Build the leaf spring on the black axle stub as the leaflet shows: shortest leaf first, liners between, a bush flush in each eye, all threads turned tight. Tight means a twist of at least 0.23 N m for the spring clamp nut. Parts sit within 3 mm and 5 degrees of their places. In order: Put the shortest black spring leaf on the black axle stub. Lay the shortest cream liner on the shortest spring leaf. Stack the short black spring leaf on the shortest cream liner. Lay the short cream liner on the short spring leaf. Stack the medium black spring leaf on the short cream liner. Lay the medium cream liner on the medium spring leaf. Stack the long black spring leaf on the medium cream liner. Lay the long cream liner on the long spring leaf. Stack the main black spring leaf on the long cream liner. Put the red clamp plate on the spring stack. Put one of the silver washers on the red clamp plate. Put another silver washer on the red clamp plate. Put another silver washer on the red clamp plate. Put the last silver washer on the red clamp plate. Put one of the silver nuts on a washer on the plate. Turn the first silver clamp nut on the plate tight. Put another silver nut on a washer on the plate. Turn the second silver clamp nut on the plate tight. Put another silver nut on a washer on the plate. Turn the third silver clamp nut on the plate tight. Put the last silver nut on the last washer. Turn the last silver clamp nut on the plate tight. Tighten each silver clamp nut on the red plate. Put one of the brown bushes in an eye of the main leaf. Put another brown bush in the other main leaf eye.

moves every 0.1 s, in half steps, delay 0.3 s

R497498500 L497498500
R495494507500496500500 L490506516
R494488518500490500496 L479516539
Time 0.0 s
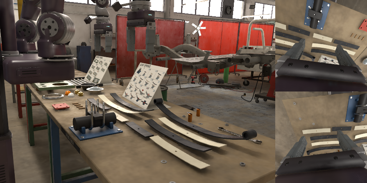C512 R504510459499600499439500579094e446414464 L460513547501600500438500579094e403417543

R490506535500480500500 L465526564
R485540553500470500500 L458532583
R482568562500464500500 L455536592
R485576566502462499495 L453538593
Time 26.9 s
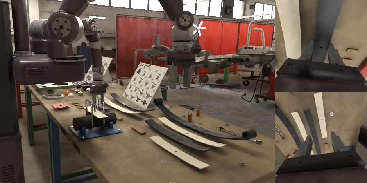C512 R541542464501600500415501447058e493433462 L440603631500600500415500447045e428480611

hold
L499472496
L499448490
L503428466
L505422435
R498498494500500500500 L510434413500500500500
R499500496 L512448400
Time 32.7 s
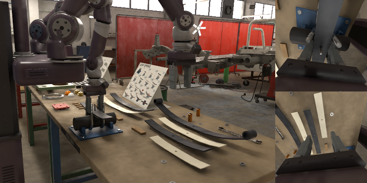C512 R541542464500600500415500447058e493433462 L454583524500600500415500447058e460457522

R496502501 L497458500
R497526500500500500503 L501430504
R497566500 L503410513
R500594500 L513418536
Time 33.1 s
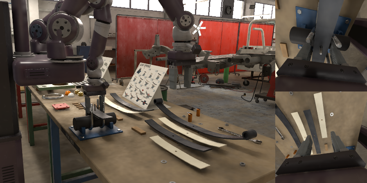C512 R541543464500600500415500447058e493434463 L454581524499600500415500447058e458453522

R498606501 L527444569
R500606503 L532466596
R500604503499502498500e528544499 L523472607500500500500e477480590
R500604500499502498503 L509472608
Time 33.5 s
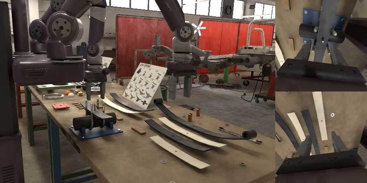C512 R541557464500600500415500447061e502445463 L456565529500600500415500447058e450438532

R496604498 L494470610
R496592498500500497500 L480468609
R497574500 L470468610
R500548500 L467468610
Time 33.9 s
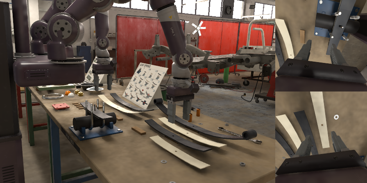C512 R542580464499600500415499447064e511461463 L460559550500600500415500447058e444434551

L472470611
R497502500 L479470610501500502500
L487470614
L494470613
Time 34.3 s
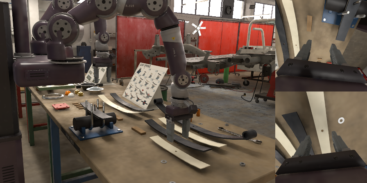C512 R542593464500600500415500447064e514470463 L456554570500600500415500447058e437430562

L495470615
L495474602
L495478583
L497486555502500499500
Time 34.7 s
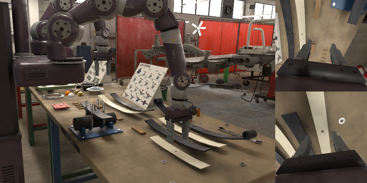C512 R541593464500600500415500447064e515471463 L453547596500600499415500447058e427429575

L498492528
hold
hold
hold
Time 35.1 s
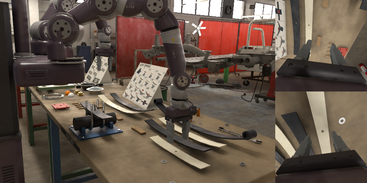C512 R541593464501600500415500447064e515471463 L453543610500600499415500447058e425430579

hold
R496518498500500500495
R492536497500500500493
R493544495
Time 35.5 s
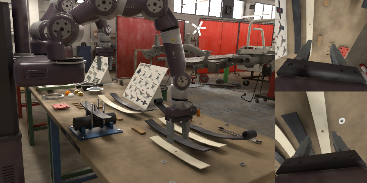C512 R541593464501600500415500447064e515471463 L453543611500600500415500447058e425431579

R495540497
R496534498
R497524500
R499512498
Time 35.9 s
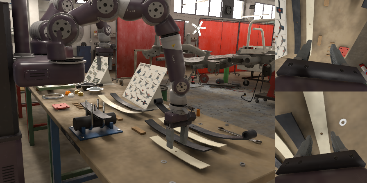C512 R541600464500600500415500447057e516476463 L453543611500600500415500447058e425431579

hold
hold
hold
R498498501498500501460
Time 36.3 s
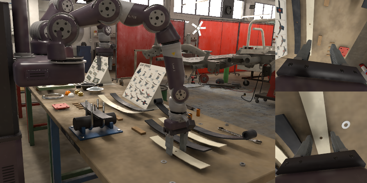C512 R540605463500600500415500447057e517482463 L453543611500600500415500447058e425431579

R498498501498500501460
R497498500500500500460
R499498498502500499490
R499498498500500500490
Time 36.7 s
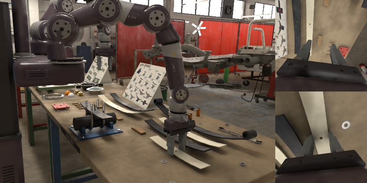C512 R540605463500600499415499447045e517482463 L453543611500600500415500447058e425431579

R497498500500500500490
hold
hold
hold
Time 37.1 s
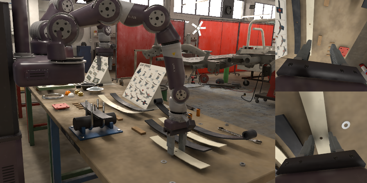C512 R540605463500600500415500447044e517482463 L453543611500600500415500447058e425431579

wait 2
R497472500
R491446505
R472430519
R448428534
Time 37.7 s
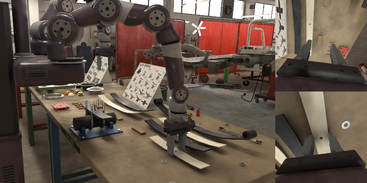C512 R540604463500600500415500447044e516480463 L453543611500600500415500447058e425431579

R427438547
R418452555
R415460557
R412462557
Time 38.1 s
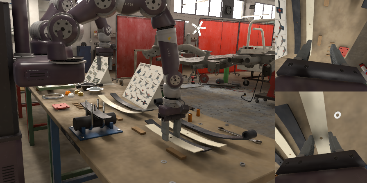C512 R534591468501600500415501447044e513468466 L453543611500600500415500447058e425431579

R410462558
R413460559e441460554 Le503500503
R418460565e431462554 Le504500505
R421460571e430464557
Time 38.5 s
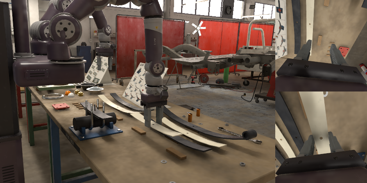C512 R514582482501600500415500447044e503455478 L453543611500600500415500447058e425431579

R426460577e432466559
R432462577e429466556
R432464577e423472545 Le502500499
R426466577
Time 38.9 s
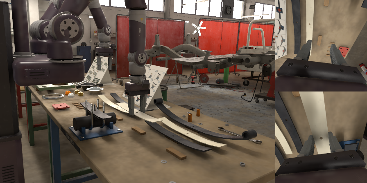C512 R499574496501600500415500448044e489447490 L453543611500600500415500447058e425430580

R418476573
R412484570
R408494558
R401496548
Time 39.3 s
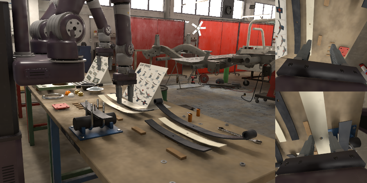C512 R485567512501600499415501447044e473442499 L453543611500600500415500447058e425430580

R395498532
R394500517
R414512508
R442520503
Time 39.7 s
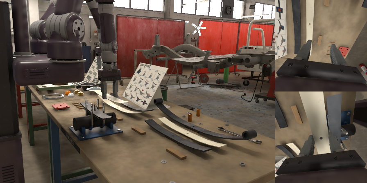C512 R466566522501600499415501447044e458441506 L453543611500600500415500447058e425430580

R472516501
R490506498
hold
hold
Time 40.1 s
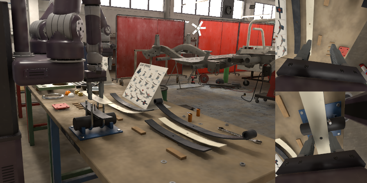C512 R453569524501600499415500447044e450443510 L453543611500600500415500447058e425430580

hold
hold
hold
R500500497
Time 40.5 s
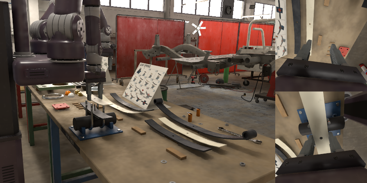C512 R453569523500600499415500447044e450443510 L453543611500600500415500447058e425430580

hold
L499498496
hold
hold
R499506496
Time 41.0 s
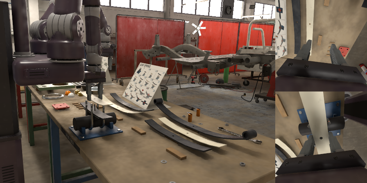C512 R453570523500600499415500447044e450443510 L453543611500600500415500447058e425430580

R500514494
R502520496
R500520497
R499520498e502520506
R499522496e503522503 Le499504498
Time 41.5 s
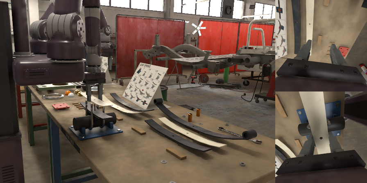C512 R453571523500600499415500447044e450445511 L453543611500600500415500447058e425430580

R500528497e503530510 Le500502500
R500534497e505532515 Le503500503
R499532498e503532510 Le503500503
R499524498e501524502 Le503500503
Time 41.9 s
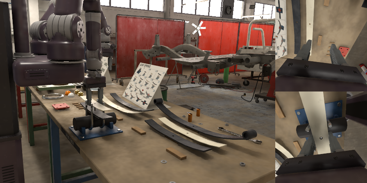C512 R453577523500600499415500447044e451451513 L453543611501600500415500447058e425430579

Re500514497
R499502496
R500500497500500500500
hold
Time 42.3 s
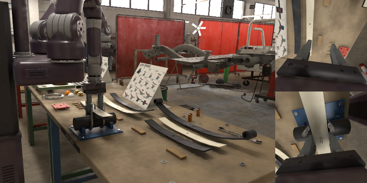C512 R453583523500600499415499447044e451456515 L453543611500600500415500447058e425430580

hold
R500500497500500500514
hold
hold
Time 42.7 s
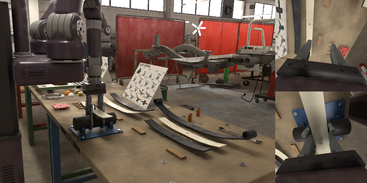C512 R453583523499600499415499447044e451456515 L453543611500600500415500447058e425430580

hold
R499494498
R499472498
R502446499
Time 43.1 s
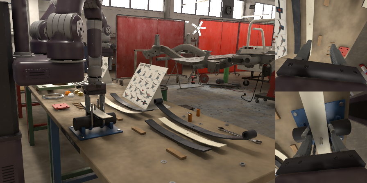C512 R453583523499600499415499447058e451456516 L453543611500600500415500447058e425430580

R507428499
R516422497
R545442491
R581474483
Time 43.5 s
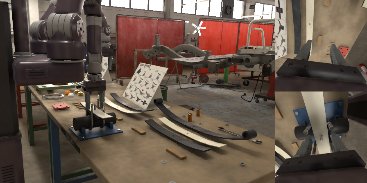C512 R453576523499600499415499447058e452446515 L453543611500600500415500447058e425430580

R603496472
R606504464499500498503
R605510463500500497500
R603518467
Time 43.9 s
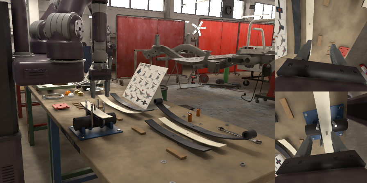C512 R464566522499600500415499447058e465439514 L453543611501600500415500447058e425430580

R584520475
R559514486
R542508493
R536508493
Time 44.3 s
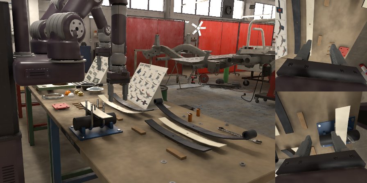C512 R483569515499600500415499447061e478442509 L453543611500600500415500447058e425430580

R532508491
R532510491
R543514489
R566522485
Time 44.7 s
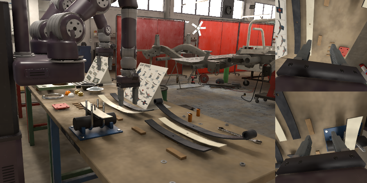C512 R494573513499600500415499447061e488446506 L453543611500600500415500447058e425430580

R585528480e555536466 Le502504499
R600532478e556544457
R607534474
R610530474
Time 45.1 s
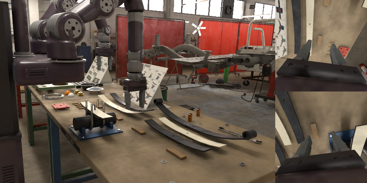C512 R504577510500600500415500447061e497451503 L453542611501600500415500447058e426430580

R602536471502500499503
R600536475
R593536476
R570536480
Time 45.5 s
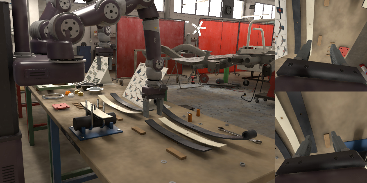C512 R523584505499600500415499447061e505459496 L453543611501600500415501447058e425431579

R544532486
R520518493
R505506496
hold
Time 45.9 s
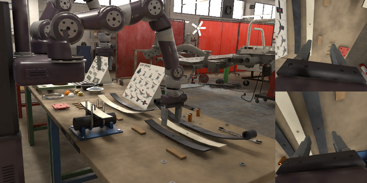C512 R541592501498600500415499447064e513471489 L453543611500600500415500447058e425431579

hold
hold
R497516500499500498495
R494532500499500498493
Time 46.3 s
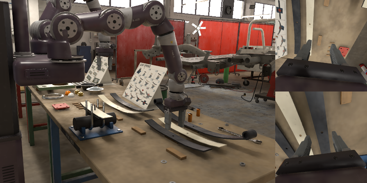C512 R544594500499600500415500447064e514474488 L453543611500600500415500447058e425431579

R494538500
R496534498
R497530497
R499522498
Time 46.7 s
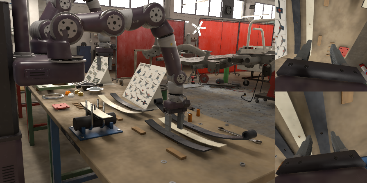C512 R543598500500600500415500447057e514477489 L453543611500600500415500447058e425431579

R499512498
hold
R499498498
hold
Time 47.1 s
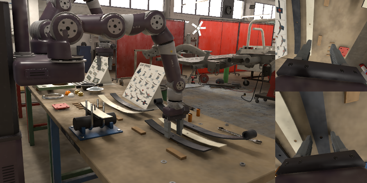C512 R543605500500600500415500447057e515483489 L453543611500600500415500447058e425431579

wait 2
R499498498500500500460
R499498498500500500460
R497498500500500500460
R498498501500500500490
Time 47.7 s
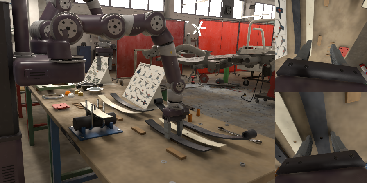C512 R543605500500600500415500447052e515483489 L453543611500600500415500447058e425431579

R498498501500500500490
R499498498502500499490
hold
hold
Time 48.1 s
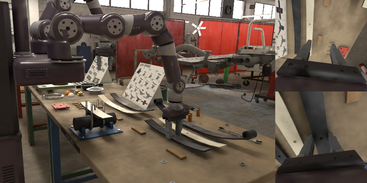C512 R543605500500600500415500447045e515483489 L453543611500600500415500447058e425431579

R499498498500500500500
hold
hold
R496470501
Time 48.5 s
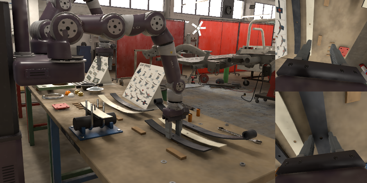C512 R543605500500600500415500447045e515483489 L453543611500600500415500447058e425431579

R487442503
R464420510
R431416517 L494498500500500500500
R409424523 L494498500
R399436526
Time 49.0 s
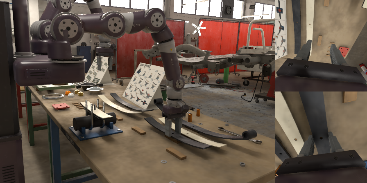C512 R542598500500600500415500448045e513474490 L453543611500600500415500447058e425431579

R395448525
R396448526
R397448525
R396446526
